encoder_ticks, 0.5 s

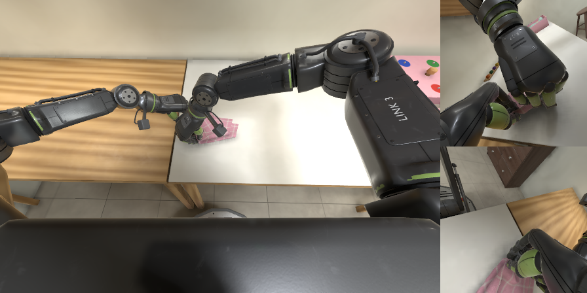R joints 88 6 -113 88 100 -45 -40, 402 84 31, 20 -17 -96, -39 89 -24, 0, tips 14 37 125, 21 52 126, 3 52 126, -13 47 122, -27 49 109. L joints 67 51 -91 95 110 -29 -44, 479 123 32, 4 -23 -97, -40 89 -23, 0, tips 14 -39 125, 20 -51 126, 4 -48 126, -12 -47 122, -28 -49 109. Torso joints 399. Base. Head 0 62. Camera 88 2 568, 47 0 -88, 0 -100 0
3055,2117,767,3045,3182,1536,1590,0,14,37,125,21,52,126,3,52,126,-13,47,122,-27,49,109,2810,2632,1007,3132,3302,1718,1548,0,14,-39,125,20,-51,126,4,-48,126,-12,-47,122,-28,-49,109,399,0,0,2048,2047,2752

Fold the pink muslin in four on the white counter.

3048,2106,765,3036,3175,1539,1595,0,16,56,118,20,42,122,4,45,123,-13,47,122,-27,49,109,2797,2640,1013,3132,3310,1719,1530,0,16,-60,117,19,-38,121,5,-42,123,-12,-47,122,-28,-50,109,399,0,0,2048,2047,2752
